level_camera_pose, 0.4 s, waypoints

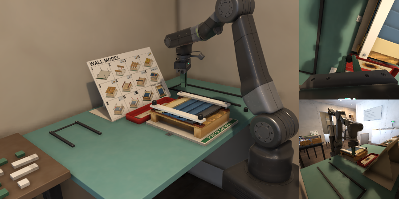R 148 430 1308, 0 100 0, -37 0 -93, 18. Base. Camera 534, -2 36 93, 100 5 0
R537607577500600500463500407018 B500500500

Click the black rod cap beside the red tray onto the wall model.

R533604566500600500463500407000
